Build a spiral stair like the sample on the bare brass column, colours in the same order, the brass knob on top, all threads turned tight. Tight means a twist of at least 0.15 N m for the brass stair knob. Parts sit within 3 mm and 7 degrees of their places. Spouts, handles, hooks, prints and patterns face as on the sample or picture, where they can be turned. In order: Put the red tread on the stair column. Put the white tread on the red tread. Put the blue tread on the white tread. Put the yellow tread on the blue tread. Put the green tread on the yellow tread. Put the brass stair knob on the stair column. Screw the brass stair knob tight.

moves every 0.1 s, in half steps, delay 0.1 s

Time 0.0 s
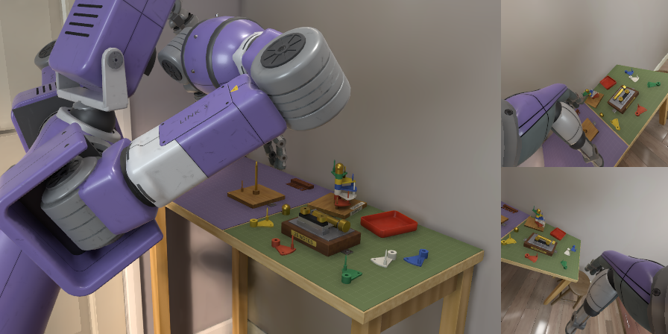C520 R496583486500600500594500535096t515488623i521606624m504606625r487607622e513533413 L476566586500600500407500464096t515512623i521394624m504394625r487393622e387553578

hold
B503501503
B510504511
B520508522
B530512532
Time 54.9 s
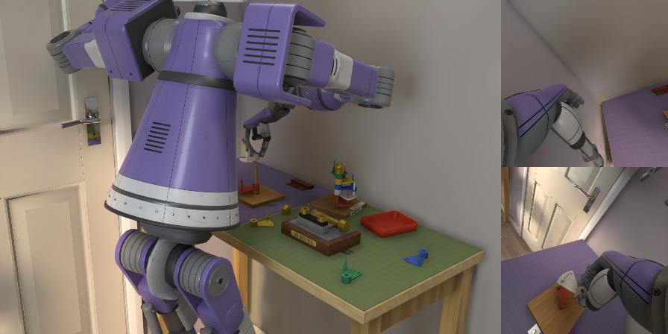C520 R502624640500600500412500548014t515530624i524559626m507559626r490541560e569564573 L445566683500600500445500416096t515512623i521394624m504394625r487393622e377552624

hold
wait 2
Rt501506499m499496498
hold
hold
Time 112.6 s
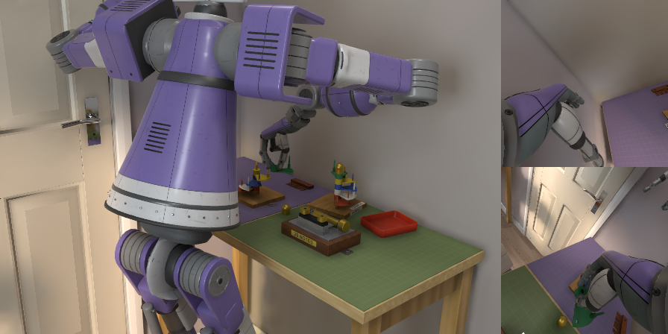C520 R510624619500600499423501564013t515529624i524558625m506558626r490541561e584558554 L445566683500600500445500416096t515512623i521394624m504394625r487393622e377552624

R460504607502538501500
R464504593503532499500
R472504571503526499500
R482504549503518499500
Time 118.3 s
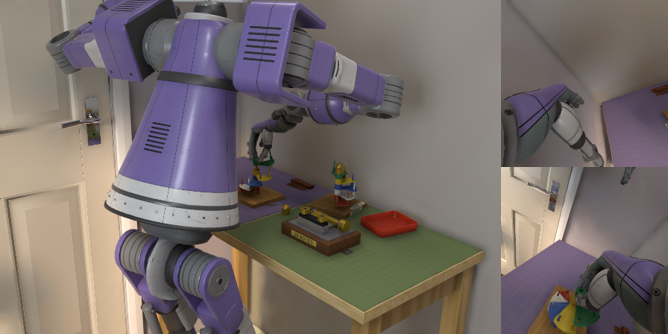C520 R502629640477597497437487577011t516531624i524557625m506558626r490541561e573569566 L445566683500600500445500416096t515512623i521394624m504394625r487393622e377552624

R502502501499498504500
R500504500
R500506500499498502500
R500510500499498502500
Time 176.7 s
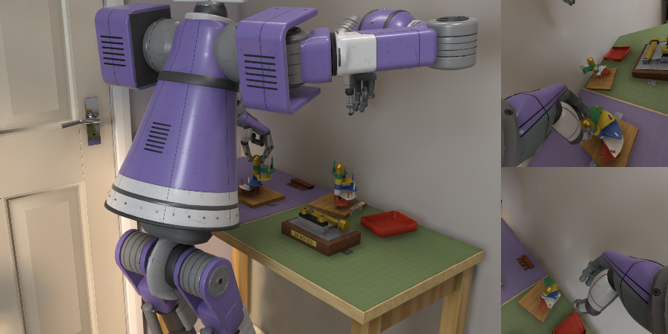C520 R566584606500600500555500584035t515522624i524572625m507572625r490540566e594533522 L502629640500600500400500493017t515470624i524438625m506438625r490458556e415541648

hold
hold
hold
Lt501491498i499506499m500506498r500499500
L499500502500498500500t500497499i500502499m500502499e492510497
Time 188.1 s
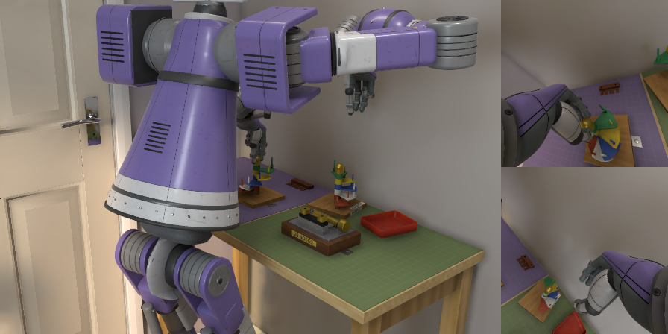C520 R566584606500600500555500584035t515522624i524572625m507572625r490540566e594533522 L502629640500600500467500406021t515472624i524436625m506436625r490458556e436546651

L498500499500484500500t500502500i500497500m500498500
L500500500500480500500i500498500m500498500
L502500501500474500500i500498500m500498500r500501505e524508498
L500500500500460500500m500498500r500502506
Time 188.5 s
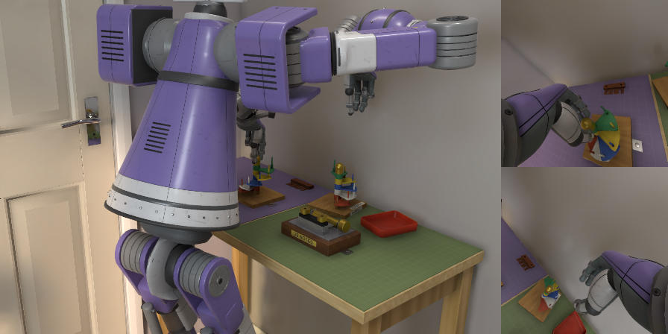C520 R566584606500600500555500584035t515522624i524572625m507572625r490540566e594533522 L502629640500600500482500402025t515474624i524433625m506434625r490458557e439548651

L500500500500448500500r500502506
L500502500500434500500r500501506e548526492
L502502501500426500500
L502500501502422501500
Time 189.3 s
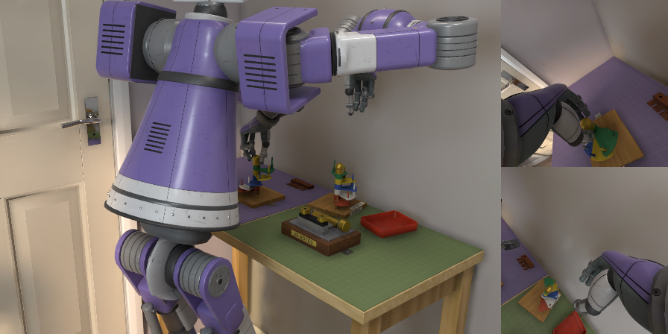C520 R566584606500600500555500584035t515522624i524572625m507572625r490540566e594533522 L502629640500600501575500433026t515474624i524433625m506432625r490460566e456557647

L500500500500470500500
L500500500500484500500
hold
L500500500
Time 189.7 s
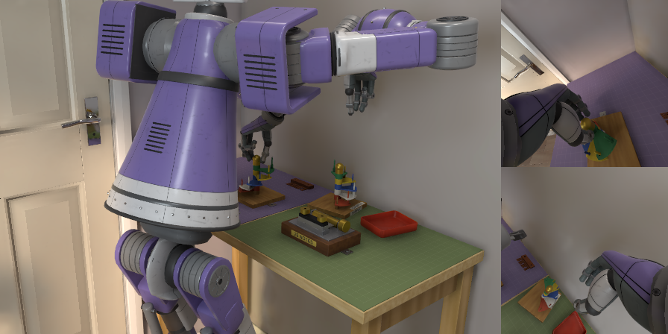C520 R566584606500600500555500584035t515522624i524572625m507572625r490540566e594533522 L502629640500600501584500445026t515474624i524433625m506432625r490460566e457558646

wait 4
Lt500495500i500504500m500505500
L500500500500502500500
L500500500500506500500t500495500i500504500m500505500
L500500500500508500500t500501500i500504500m500505500e504484501
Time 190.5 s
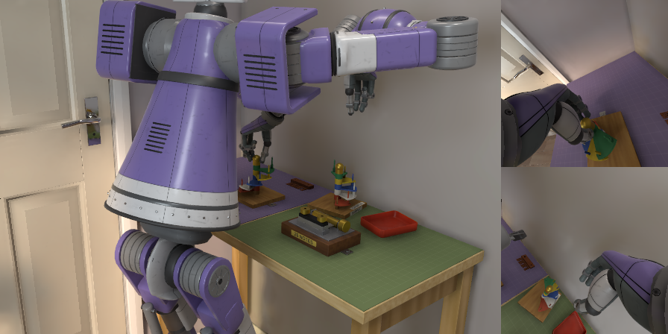C520 R566584606500600500555500584035t515522624i524572625m507572625r490540566e594533522 L502629640500600501582500443019t515471625i524437625m506437625r490460566e457558646

L500500500500514500500i500504500m500499500e506472502
L500500500500524500500i500505500m500499500
L500500500500538500500t500496499i499501499m500502499
L500500500500552500500t501491498i499503499m500506499r500499498
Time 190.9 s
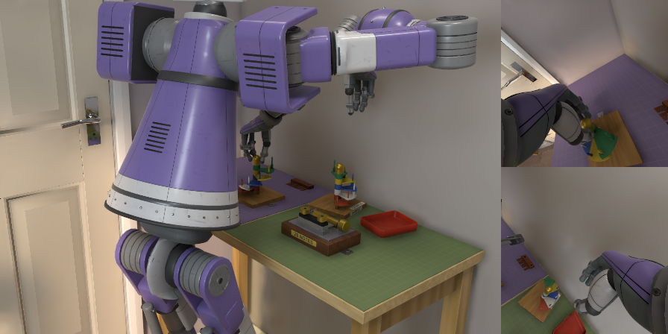C520 R566584607500600500554500584035t515522624i524572625m507572625r490540566e594533522 L502629640500600501566500425019t515472624i524438625m506437625r490460566e457553647

L501500498500562500500t501490498r500500497e481474510
L498500499500570500500t500490498i499505499m500505499
L498500499499568502500t500489497i499506498m500506497r500500497
L498500499499562502500t500488497r500500497
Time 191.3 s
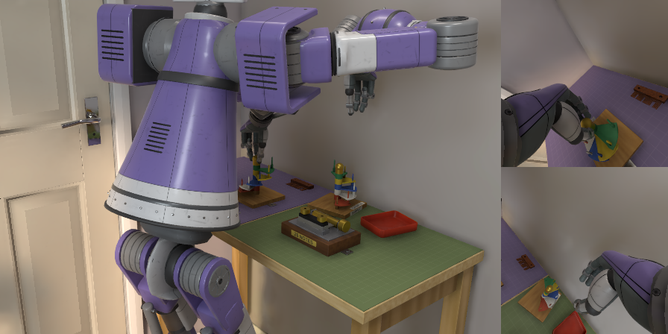C520 R566584606500600500555500584035t515522624i524572625m507572625r490540566e594533522 L502629640500600500527501404017t516470624i524438626m506438626r490460563e451548649

L498502499500544500500t499487496i499507498m500507497
L498500499498530499500t499486496i499507498r500500497
L498500499498514499500m499507497
Lt499487496r500499497
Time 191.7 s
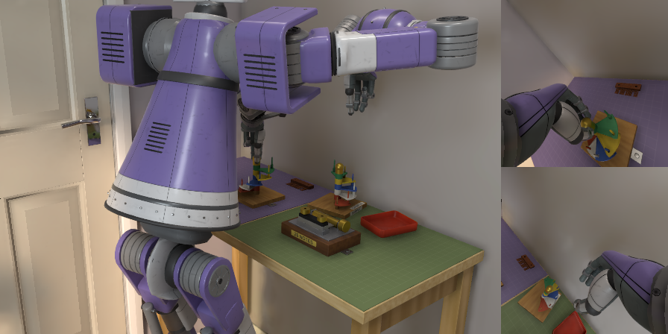C520 R566584607500600500555500584035t515522624i524572625m507572625r490540566e594533522 L502629640500600500502500400016t516470624i524438625m507438625r490460559e447545650

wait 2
Lt499493499i499504499m500504499
Lt500501500i500501500m501500500r500501501
L500500500500496500500i500499500m500499500
L500502500500494500500t500501500i500498500m500498500
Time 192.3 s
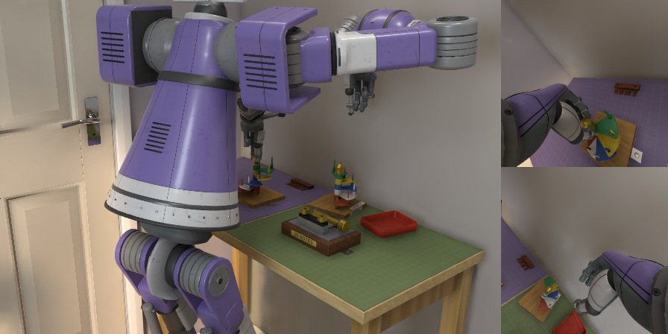C520 R566584606500600500555500584035t515522624i524572625m507572625r490540566e594533522 L502629640500600500503500400019t516472624i524437626m506437626r490460558e447545650

L500502500500490500500t500502500i500498500m500498500
L500500500500484500500t500503500i500497500m500497500
L500500500500476500500t500503500i500497500
L500500500500470500500t500501500i500497500m500497500r500500502
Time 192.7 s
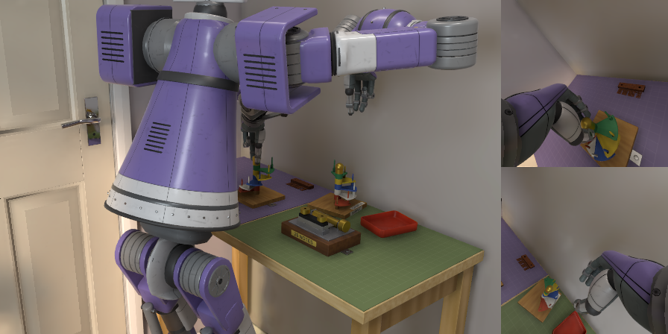C520 R566584606500600500555500584035t515522624i524572625m507572625r490540566e594533522 L502629640500600500518500402025t516474624i524434626m506434626r490460559e449547650

L500500500500458500500t499500500r500500505
L500500500500444500500r500500505e529520491
L500500500500436500500r500500505
L502500501502436501500
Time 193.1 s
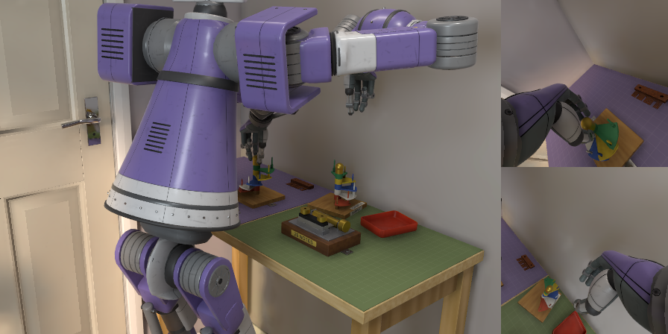C520 R566584606500600500555500584035t515522624i524572625m507572625r490540566e594533522 L502629640500600500552500415027t515474625i524432626m506432626r490460564e454552648

L500502500500448500500
L500500500500464500500r500500501
L500500500500484500500
hold
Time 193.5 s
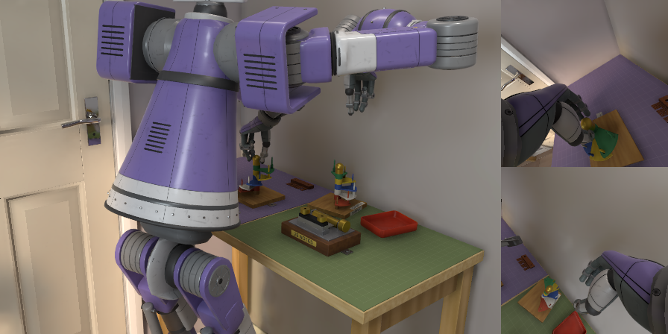C520 R566584607500600500554500584035t515522624i524572625m507572625r490540566e594533522 L502629640500600500574500432027t515474625i524432626m506432626r490460566e456556647

hold
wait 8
Lt500494500i499506500m500506500
L500502500500502500500
L500502500500504500500i500507500m500506500
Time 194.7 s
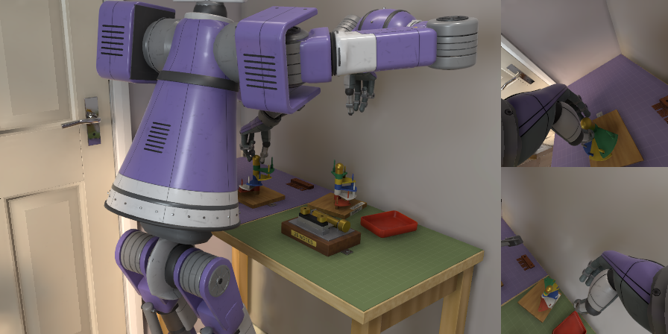C520 R566584606500600500555500584035t515522624i524572625m507572625r490540566e594533522 L502629640500600500573500431020t515471625i524437626m506437626r490460566e456556647

L500500500500508500500t500499499i500502499m500502499
L500500500500516500500t501488496i499506497m500506497r500500499e499488502
L500500500500526500500t502478492i498511496m499510495r500500497
L500500500500540500500t502471489i498515495m499513494
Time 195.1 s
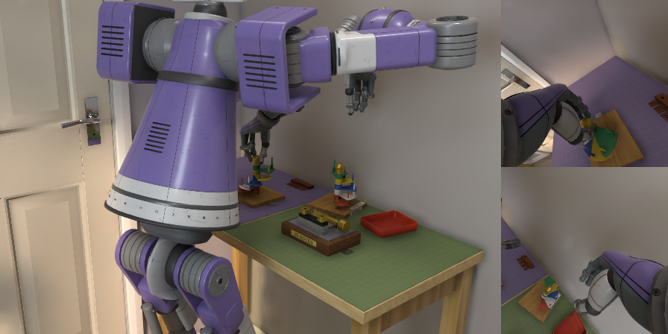C520 R566584607500600500555500584035t515522624i524572625m507572625r490540566e594533522 L502629640500600500564500423017t516470624i524438625m506438625r490460565e456554647

L499500502500552500500r500500497
L499498502500556500500r500500497
L500498500500556500500e478474509
L500500500500556500500r500500497
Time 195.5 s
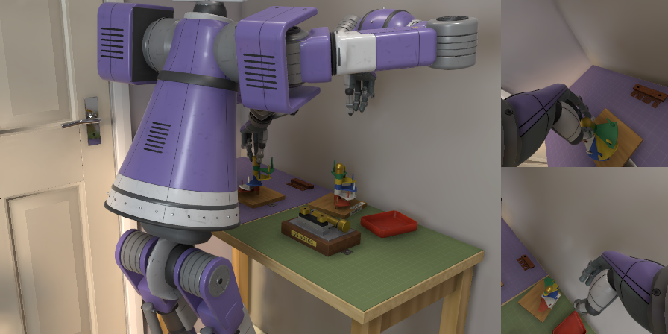C520 R566584606500600500555500584035t515522624i524572625m507572625r490540566e594533522 L502629640500600500523500403015t516469624i525439625m505439625r490460561e451549649

L497498501500556500500
L497498501500556500500r500499497e466474507
L499500502500556500500
L500500500500558500500e449486505
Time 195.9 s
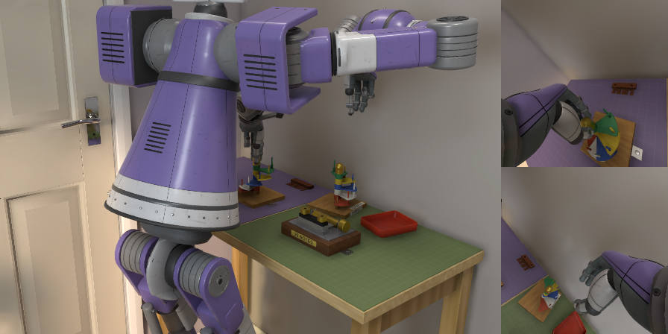C520 R566584606500600500555500584035t515522624i524572625m507572625r490540566e594534522 L502629640500600500480500402015t516469624i525439625m505439625r490459558e443544651

L498498499500556500500r500499498e437500503
L498500499500556500500e428510500
L500500500500554500500
L500498500500544500500r500499499e448502496
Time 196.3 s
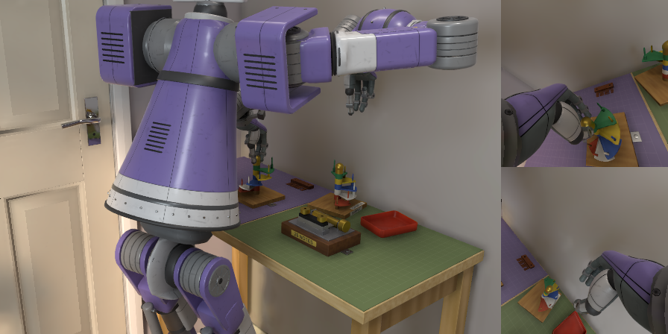C520 R566584607500600500554500584035t515522624i524572625m507572625r490540566e594533522 L502629640500600501442500418015t517469624i525438625m505439625r490458556e430545651

L500498500498532499500e455508496
L500498500498518499500
hold
Lt499474490
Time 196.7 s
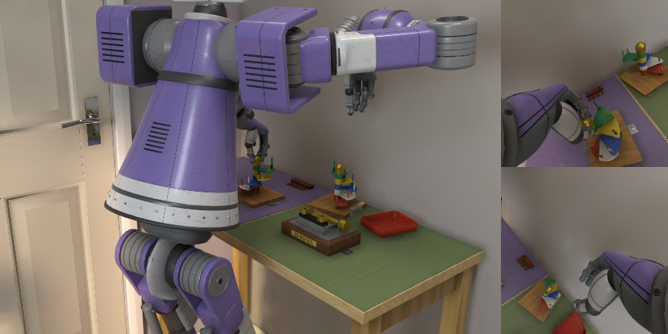C520 R566584607500600500555500584035t515522624i524572625m507572625r490540566e594533522 L502629640500600500433500426015t517469624i525438625m505439625r490457555e424546650

hold
hold
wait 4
L500498500500510500500t499472488i497516494
L500498500500524500500
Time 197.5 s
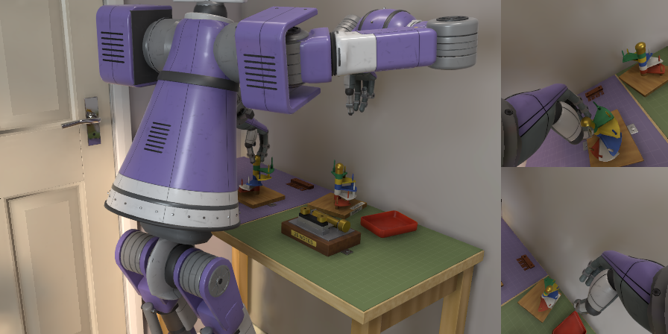C520 R566584607500600500555500584035t515522624i524572625m507572625r490540566e594533522 L502629640500600500430500429015t516469624i525438625m505439625r490457555e424546650

L498498499500536500500e466498494
L500498500500544500500
L500498500500550500500e470490494
L498498499500552500500e472490494
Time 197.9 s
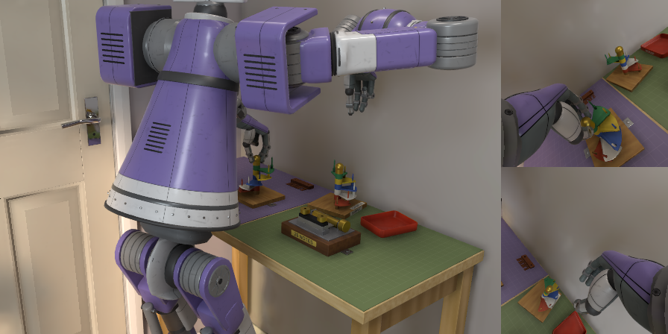C520 R566584607500600500554500584035t515522624i524572625m507572625r490540566e594533522 L502629640500600500412500452015t517468624i525438625m505439625r490457555e417544649

L498498499500552500500e479490494
L498498499500550500500e489488496
L500498500500540500500e498486499
L500498500500528500500e504488501
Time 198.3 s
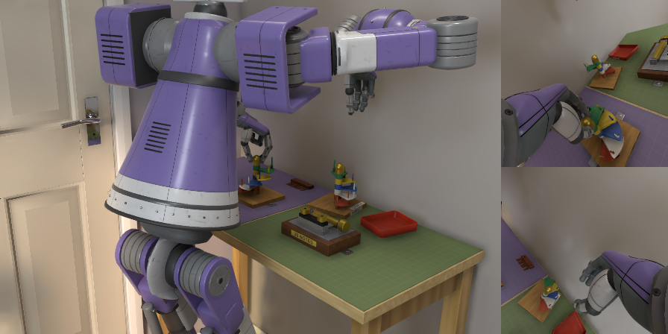C520 R566584607500600500555500584035t515522624i524572625m507572625r490540566e594533522 L502629640500600500401500485015t518468624i525438625m505439625r490457555e414542648

L501496498500516500500t497472488i496517493m500512494
hold
L499498497
Lt495472488
L498498499499504502500
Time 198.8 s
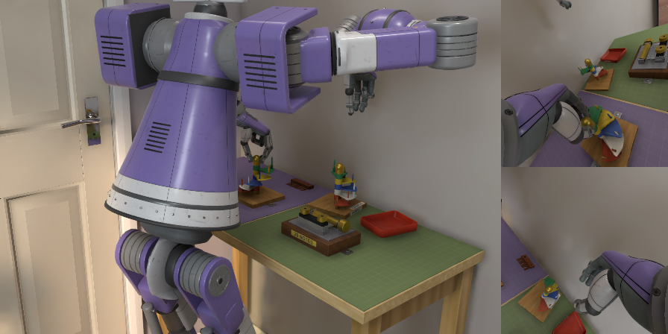C520 R566584607500600500555500584035t515522624i524572625m507572625r490540566e594533522 L502629640500600500400500492015t518468624i523437625m505439625r490457555e415541648

L498498499499512502500e504492501
L499498497500522500500e508488503
L499498497500530500500e520474505
L498498499499534502500t494472488e530464504
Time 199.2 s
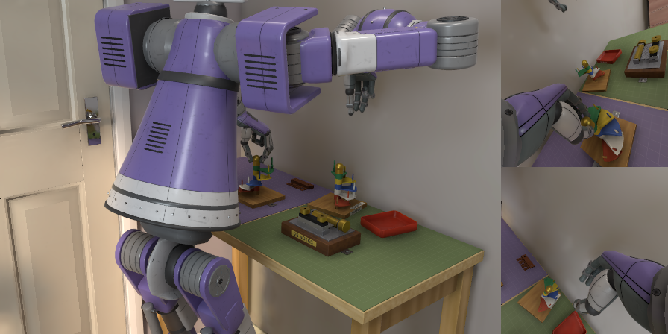C520 R566584607500600499555501584035t515522624i524572625m507572625r490540566e594534522 L502629640500600500400500503015t518468624i523437625m505439625r490457555e417538649

L498498499499534502500e525476502
L500498500502540501500
L500498500500544500500t493473488m501511495
L498498499500548500500
